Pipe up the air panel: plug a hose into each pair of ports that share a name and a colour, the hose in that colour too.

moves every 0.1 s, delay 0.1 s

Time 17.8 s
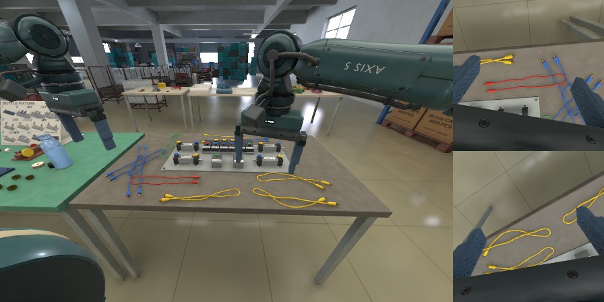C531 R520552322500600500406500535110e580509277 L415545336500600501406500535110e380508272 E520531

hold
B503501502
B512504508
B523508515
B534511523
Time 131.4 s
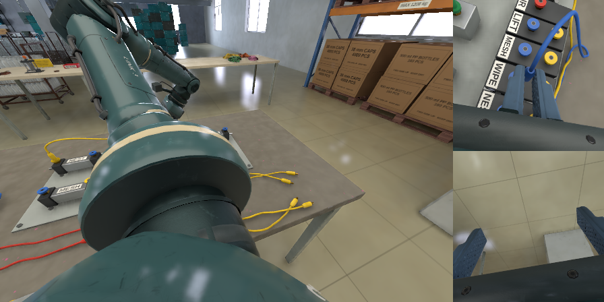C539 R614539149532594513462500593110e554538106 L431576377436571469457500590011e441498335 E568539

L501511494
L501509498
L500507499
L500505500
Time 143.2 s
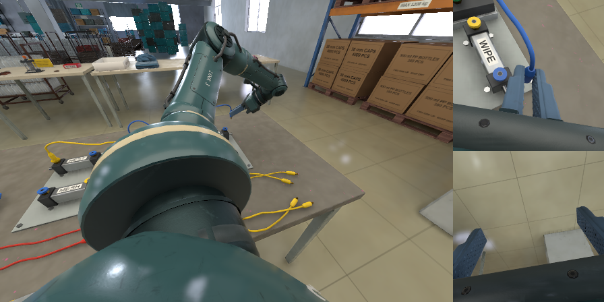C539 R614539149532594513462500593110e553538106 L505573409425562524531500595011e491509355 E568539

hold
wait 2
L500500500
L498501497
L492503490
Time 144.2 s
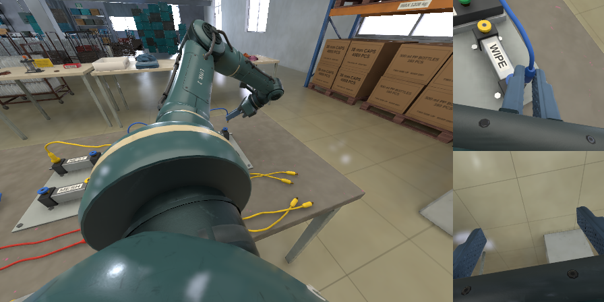C539 R614539149532594513462500593110e554538106 L500577403426562525531500595011e483509355 E568539

L497512496
L499508499
L500505500
L500505500
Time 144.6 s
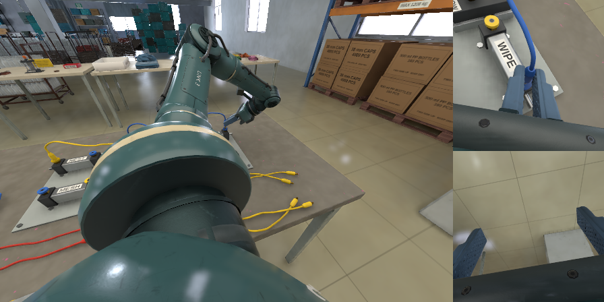C539 R614539149532594513462500593110e553538106 L499581401425562524531500595011e483510356 E568539

L500507500
L500511500
L500513500
L500511500
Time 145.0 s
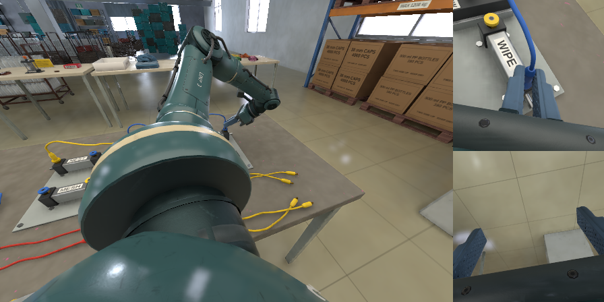C539 R614539149532594513462500593110e553538106 L499583402424561525531499595011e485511357 E568539

hold
hold
L499514501497500497500
L499519501496500497500
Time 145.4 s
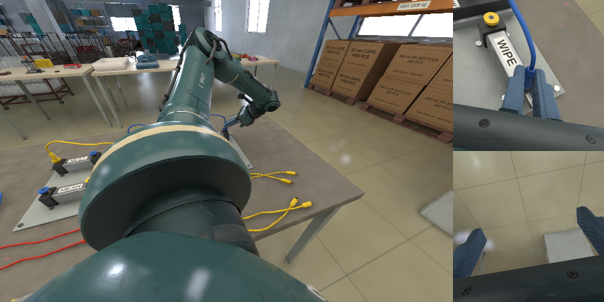C539 R614539149532594513462500593110e553538106 L499583402424560525531499595011e485512357 E568539

L499522501
L499522501
L499521501496500495500
L498521501495501492500
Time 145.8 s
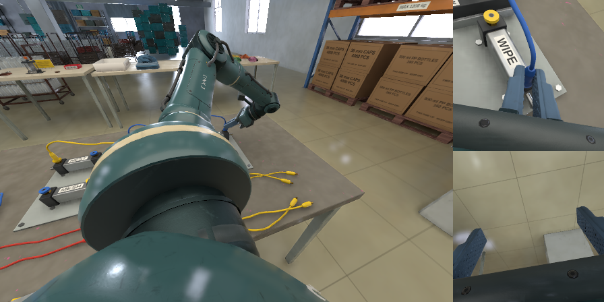C539 R614540149532594513462500593110e553538107 L499585402423559525530500595011e486513358 E568539

L498521501495501490500
L498520501495500490500
L498514501496500495500
L499506501499500500500
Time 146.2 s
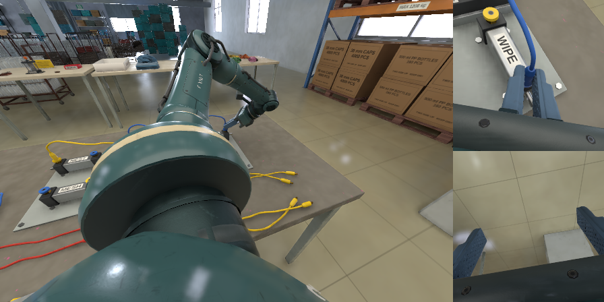C539 R614540149532594513462500593110e553538107 L499585402427564524531500595011e483512358 E568539

L499502501500500501500
L499499501500500501500
L499498501
L499498501501500501500
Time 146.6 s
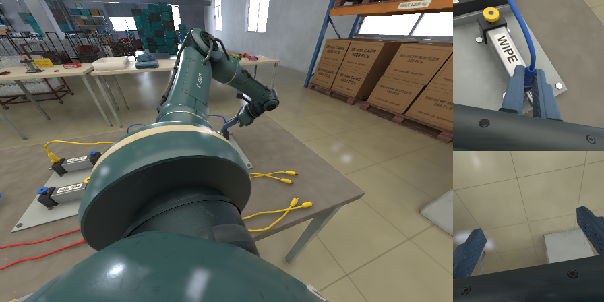C539 R614539149532594513462500593110e554538106 L499584401426563523531501595011e483512356 E568539

hold
hold
L500500501
L500501501501500501513
hold
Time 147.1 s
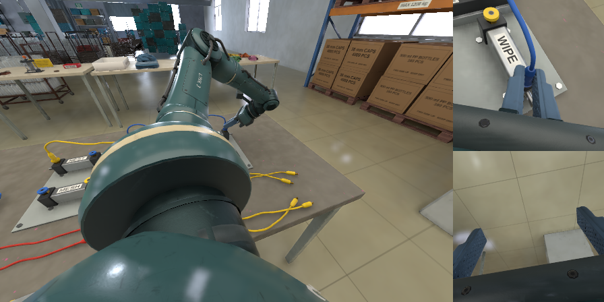C539 R614539149532594513462500593110e554538106 L499584401426562524531500595011e484512357 E568539

hold
L500501500
L501500499
L503496499
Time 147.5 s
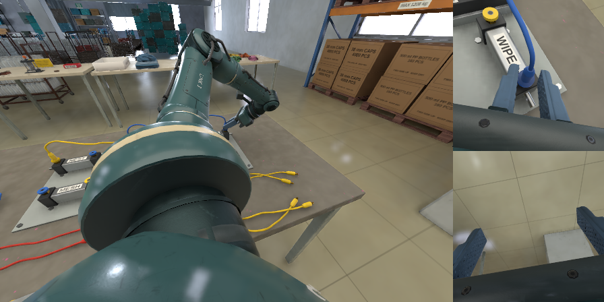C539 R614539149532594513462500593110e554538106 L499585401425562524531500595024e484512357 E568539

L505491498
L509484497
L511478497e507488495
L508469498e504482492
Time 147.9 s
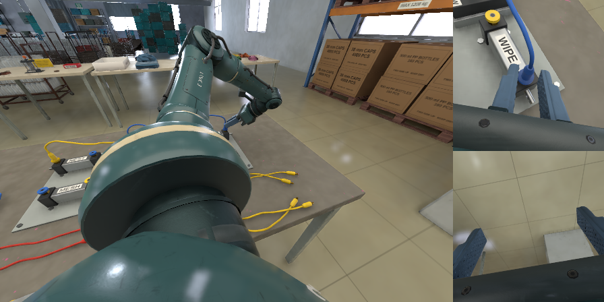C539 R614539149532594513462500593110e554538106 L502580400425562524531500595024e485508355 E568539

L502463499e501476488
L500460500e499477488
L500462500e496482490
L500467500e496487492
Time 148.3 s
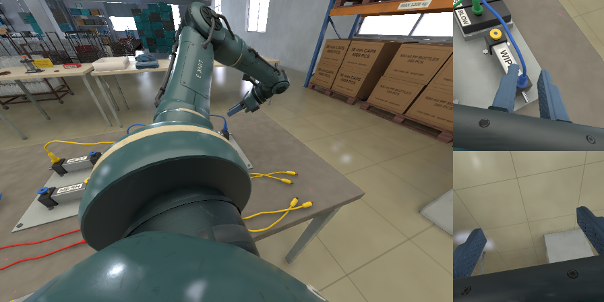C539 R614539149532594513462500593110e553538106 L503564400426562524531500595024e484499350 E568539

L500474500e497490494
L500486500
hold
hold
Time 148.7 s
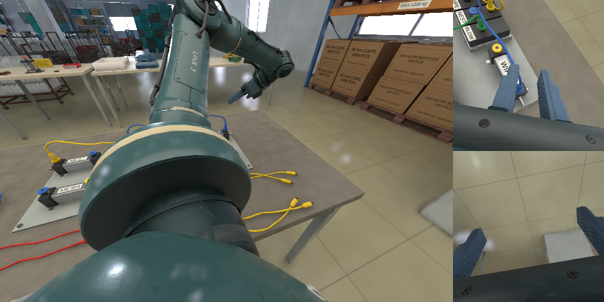C539 R614539149532594513462500593110e553538106 L503555400426562524531500595024e484497349 E568539

hold
L500499500
R500497500 L500497500
R500491500e500491500 L500491500e500491500
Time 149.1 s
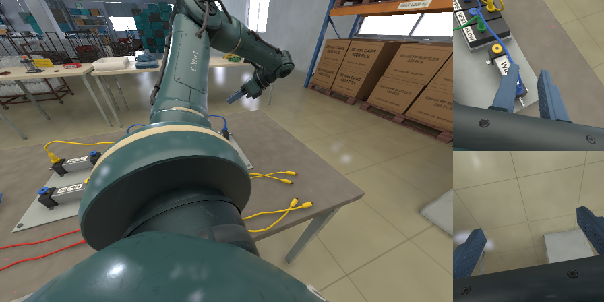C539 R614539149532594513462500593110e554538106 L503554400425562524531500595024e484497349 E568539

R500485500e499484500 L500485500e501483500
R500480500e499479500 L500480500e501479500
R500476500e502478501 L500476500e500478499
R500475500e503478501 L500474500e499478499
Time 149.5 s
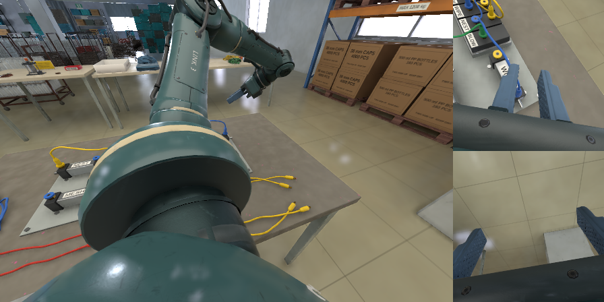C539 R614538149532594513462500593110e554537106 L503554400425562524531500595024e484496348 E568539

R500476500e502478501 L500477500e500479500
R500480500e500480500 L500480500e500480500
R500480500e500480500 L500481500e500480500
R500481500e499480500 L500481500e500480500
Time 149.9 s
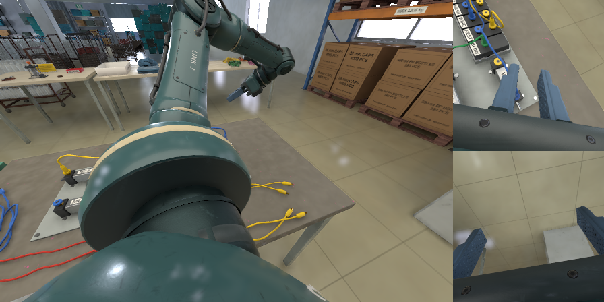C539 R614537149532594513462500593110e554537106 L503553400425562524531500595024e483496348 E568539

R500480500e500480500 L500481500e500480500
R500480500e500480500 L500480500e500480500
R500480500e500480500 L500479500e500480500
R500481500e500481500 L500480500e500480500
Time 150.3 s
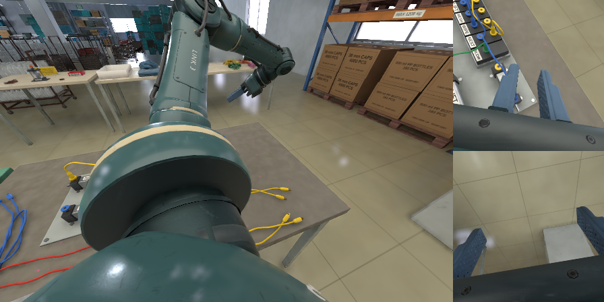C539 R614537149532594513462500593110e555537106 L503553400425562524531500595024e483496348 E568539

R500481500e499480500 L500481500e500480500
R500480500e500480500 L500481500e500480500
R500481500e499480500 L500481500e500480500
R500481500e499480500 L500481500e500480500
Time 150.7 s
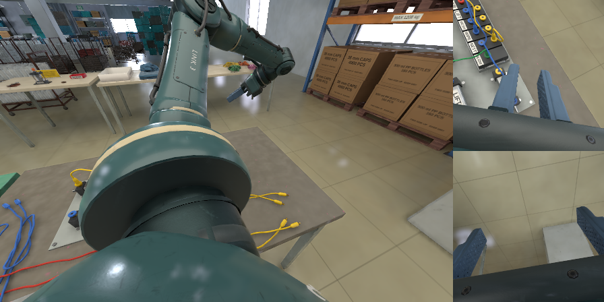C539 R614537149532594513462500593110e554537106 L503553400425562524531500595024e484496348 E568539

R500483500e498481499 L500483500e500481501
R500487500e497484498 L500488500e501484502
R500494500e497491499 L500494500
hold
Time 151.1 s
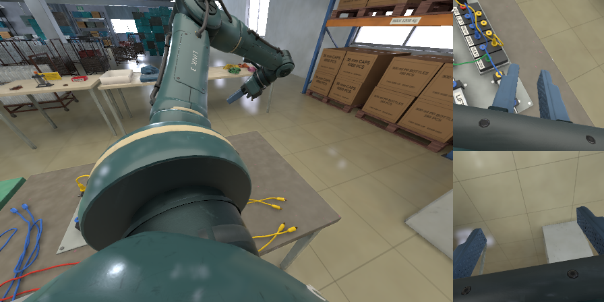C539 R614539149532594513462500593110e553538106 L503555400425562524531500595024e484497349 E568539

hold
hold
hold
hold
B498497504
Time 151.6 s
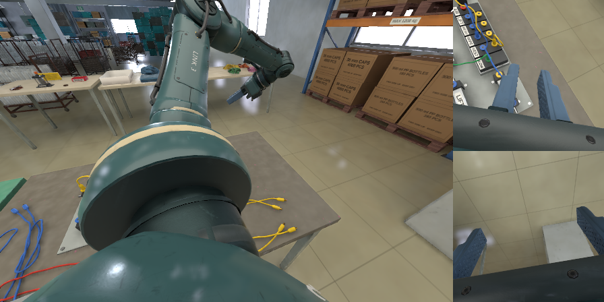C539 R614539149532594513462500593110e553538106 L503555400425562524531500595024e484497349 E568539

B494490512
B489481522
B486474529
B486472531
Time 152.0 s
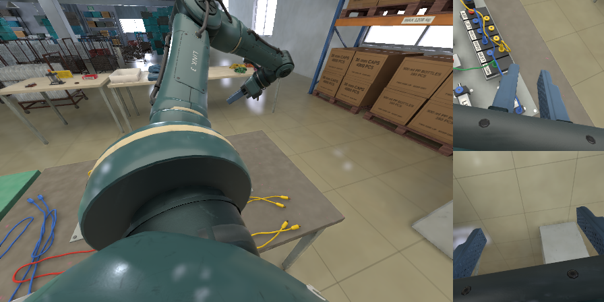C539 R614539149532594513462500593110e553538106 L503555400425562524531500595024e484497349 E568539

B487475529
B490481522
B494489513
B498497506
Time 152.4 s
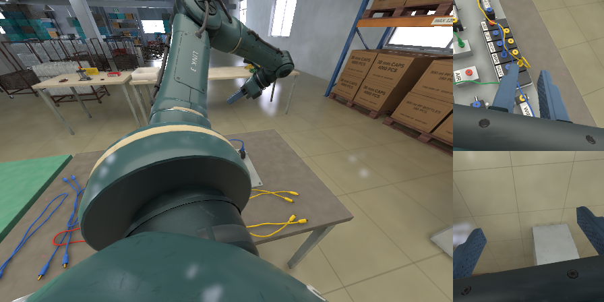C539 R614539149532594513462500593110e554538106 L503555400425562524531500595024e484497349 E568539

B500501507
B500502514
B500502523
B499501531
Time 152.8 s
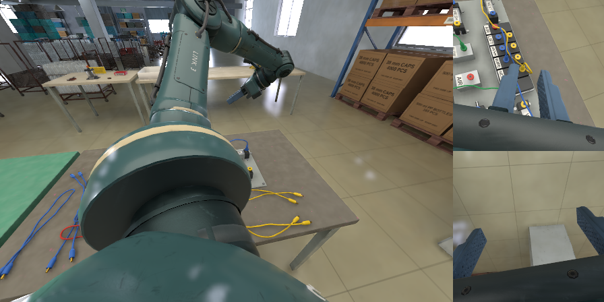C539 R614539149532594513462500593110e553538106 L503555400425562524531500595024e484497349 E568539

B498501539
B498502546
B498502553
B497502558
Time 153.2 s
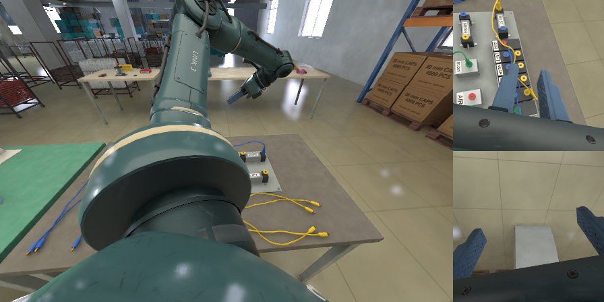C539 R614539149532594513462500593110e553538106 L503555400425562524531500595024e484497349 E568539

B497502563
B497503569
B497503573
B497503577
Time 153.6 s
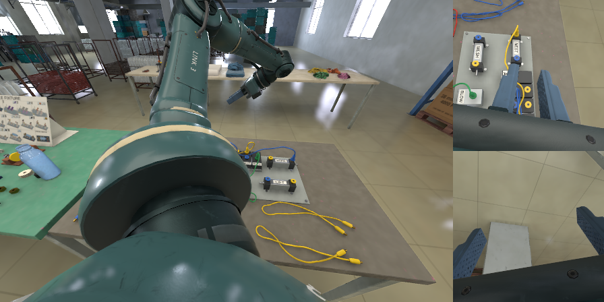C539 R614539149532594513462500593110e553538106 L503555400425562524531500595024e483497349 E568539

B497503579
B496503581
B496503583
B496503582
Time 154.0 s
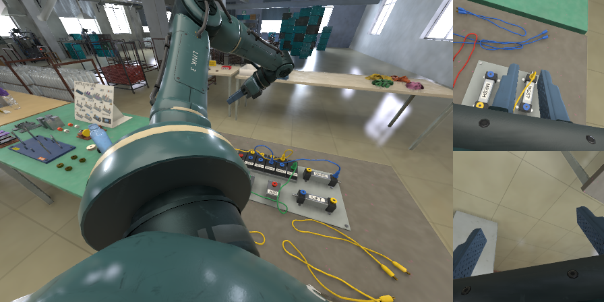C539 R614539149532594513462500593110e553538106 L503555400425562524531500595024e484497349 E568539

B497503582
B497503581
B497503579
B496504576
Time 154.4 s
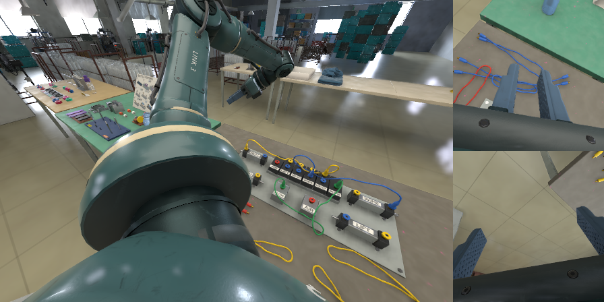C539 R614539149532594513462500593110e553538106 L503555400425562524531500595024e483497349 E568539

B497503573
B497503568
B497502563
B497502559
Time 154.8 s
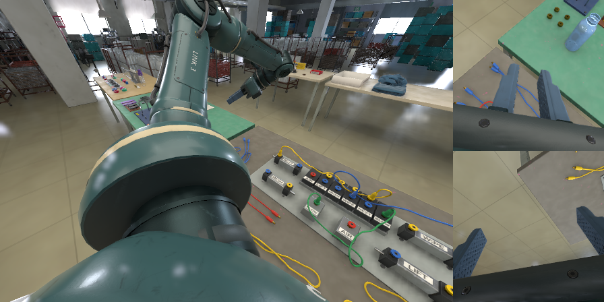C539 R614539149532594513462500593110e553538106 L503555400425562524531500595024e483497349 E568539

B498502552
B499502546
B499502538
B499501530
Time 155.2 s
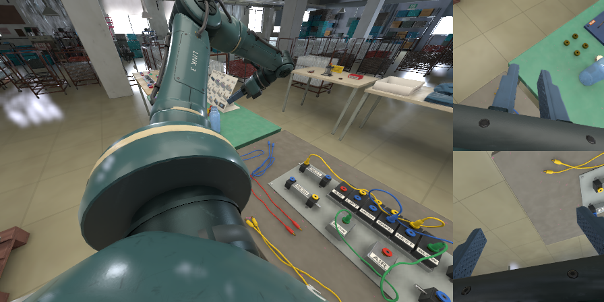C539 R614539149532594513462500593110e553538106 L503555400425562524531500595024e483497349 E568539

B499501523
B499501516
B499501508
B506502506
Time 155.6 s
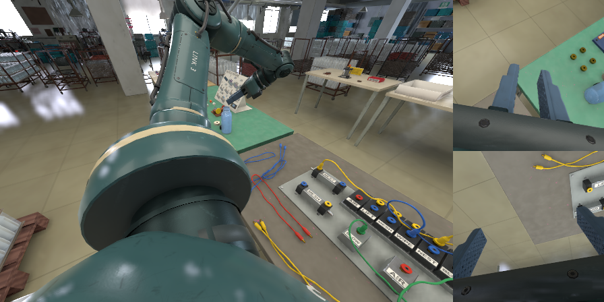C539 R614539149532594513462500593110e553538106 L503555400425562524531500595024e484497349 E568539

B519506513
B534511525
B544514532
B545514533
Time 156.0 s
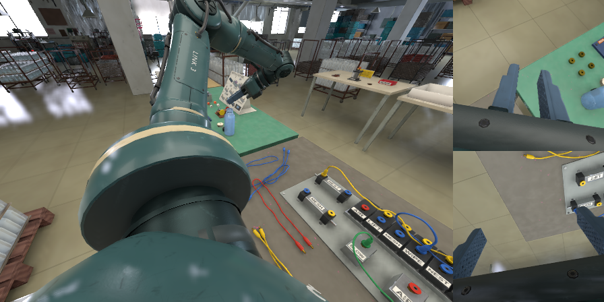C539 R614539149532594513462500593110e553538106 L503555400425562524531500595024e484497349 E568539

B538512528
L499499499 B524508518
hold
hold
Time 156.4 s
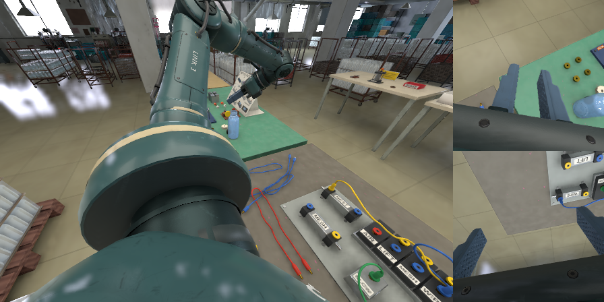C539 R614539149532594513462500593110e553538105 L503555400425562524531500595024e483497348 E568539

hold
hold
hold
hold
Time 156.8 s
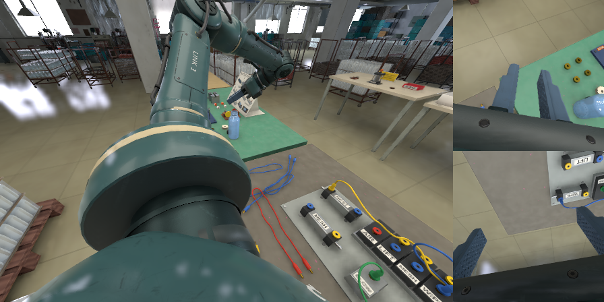C539 R614539149532594513462500593110e553538106 L503555400425562524531500595024e484497349 E568539

hold
hold
hold
E495500
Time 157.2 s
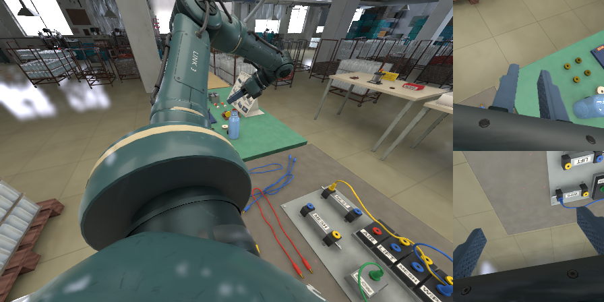C539 R614539149532594513462500593110e553538106 L503555400425562524531500595024e484497349 E568539

E478500
E449500
E416500
E386500
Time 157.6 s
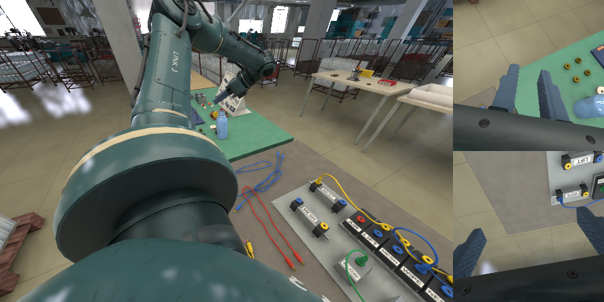C539 R627539171529594518446500584110e574538117 L473555398422562511513500599024e463497344 E558539

E365500
E354500
E354500
E366500
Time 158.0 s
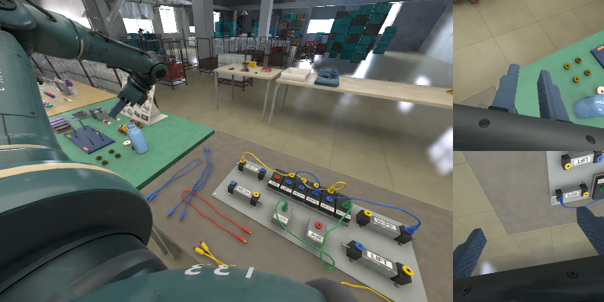C539 R637539254514594532408500539110e624538180 L381555353430562464455500589024e404497304 E523539

E389500
E420500
E454500
hold
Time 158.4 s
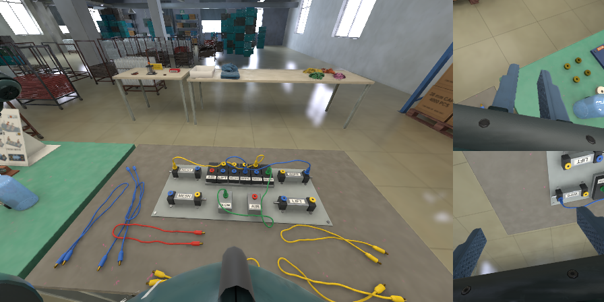C539 R616539306500594534400500500110e633538234 L342555297450562440423500564024e382497260 E500539

hold
hold
hold
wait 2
R500507499500505500460 L504506500502504498500
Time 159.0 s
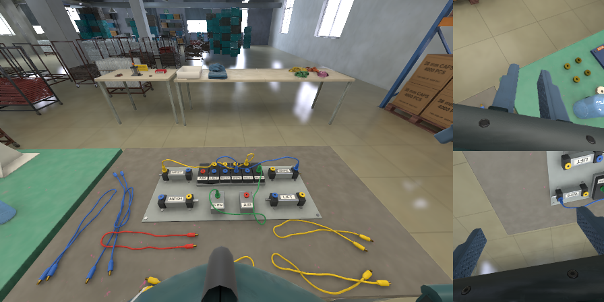C539 R614539309499594534400500497110e633538237 L340555293451562439422500562024e381497258 E498539

R499514499500511500460 L509511499504509496500
R499518498499515500460 L513515497505513495500
R499520498499518500460 L514518498506515494500
R499523498499519500460 L515520498506516493500
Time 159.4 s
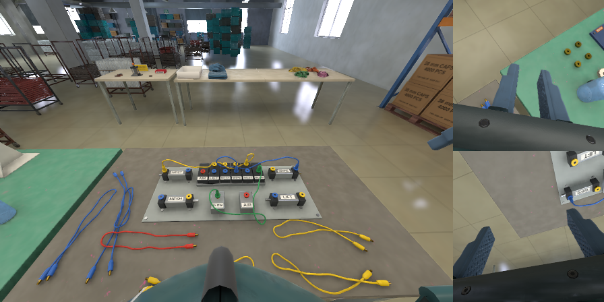C539 R614547309506594533402500518079e633539234 L345561293446569453434500575024e378497248 E498539

R498523498500518500460 L515520499506516493500
R499522497500518500460 L516519499505515492500
R499522497499519500461 L516519498504515492500
R499523498499519500500 L516520498504516491500
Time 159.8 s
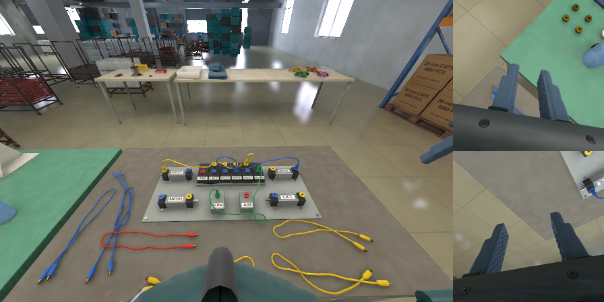C539 R613557308515594529411500545043e633540231 L352569292445579471454500589024e374501237 E498539

R499523498500519501500 L515519498504516491500
R498523497500519501500 L516519498503516491500
R498522497499518500500 L516519498503515491500
R499522498499518500500 L516520498502515491500
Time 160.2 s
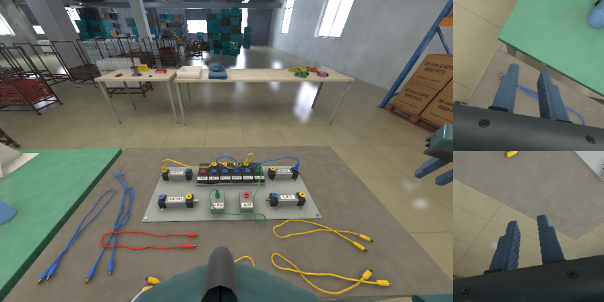C539 R613567307522595523427500569022e633540231 L358578291451587488476500597024e372504228 E498539

R499522498500518500500 L516519498502515491500
R498522498500519501500 L516518498501516491500
R499522498500519501500 L516518498500516491500
R499523498499519500500 L515519498500516491500
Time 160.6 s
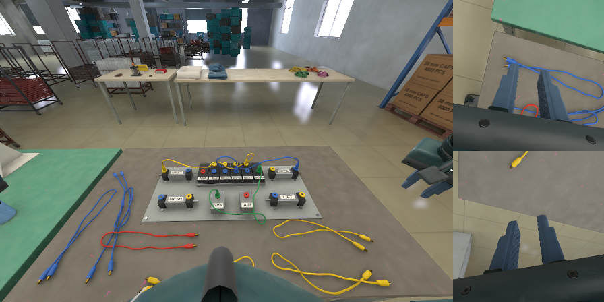C539 R612577306527595516449500586022e633540232 L365586290462592500500500600024e372505223 E498539

R498523497499519500500 L515520498500515490500
R498522497500518501500 L516519498499515490500
R499522498500518501500 L517519497498516491500
R499523498500519500500 L516519497498516491500
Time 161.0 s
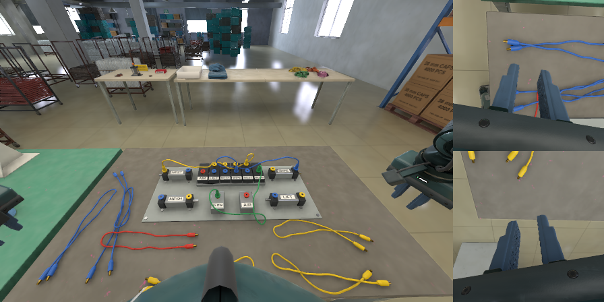C539 R611586305529595507475500597022e633540236 L372595289476597506524500597024e372507221 E498539

R499523498500519500500 L516519498497516491500
R498523498500519501500 L515519498497516492500
R498523498500519501500 L515519497496515492500
R499524498500519500500 L515518497496515492500
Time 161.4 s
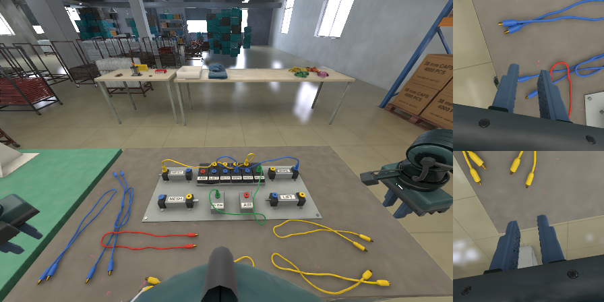C539 R611597304529596499504500600022e633540240 L379603288490599505546500589024e370511222 E498539

R499525498500518500500 L514517498496514493500
R499525497500518500500 L512514498496511494500
R499525498501519501500 L509510499497508496500
R499527498501519501500 L505505499499505498500
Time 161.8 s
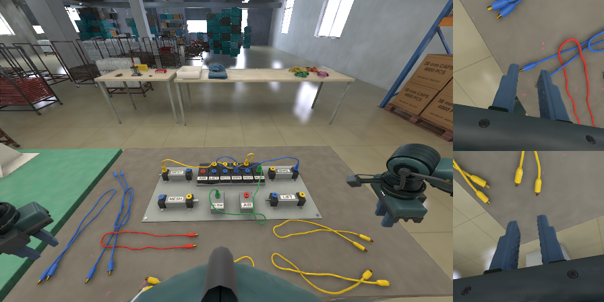C539 R610608303527596491532500595022e633541244 L384609287499600500561500579024e368515225 E498539

R499527498500519500500 L501502500
R499528498500518500500
R499528499501518500500 L500500500
R499527499501518500500e498502512
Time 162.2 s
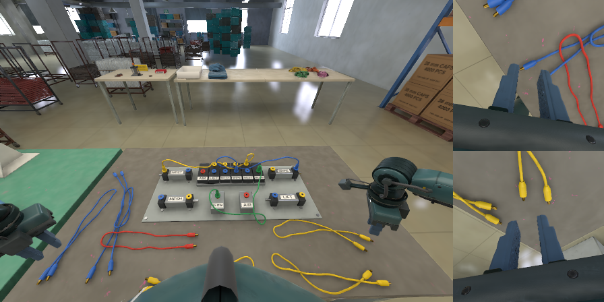C539 R610620302523596484557500582022e632543249 L385610287500600500562500578024e368516225 E498539

R499525499501516501500e499501510
R499522499501513501500
R500517499500511500500
R500510499500506500500
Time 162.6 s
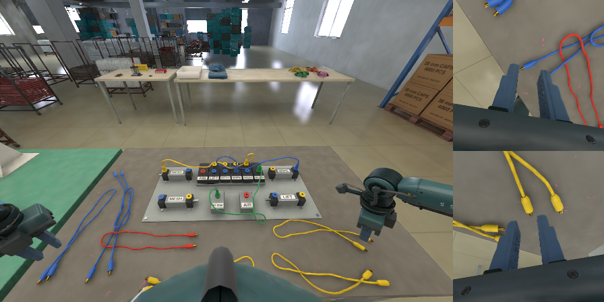C539 R610630302519596480573500568022e631544253 L385610287500600501562500578024e368516225 E498539

hold
hold
hold
R500501500497499497500
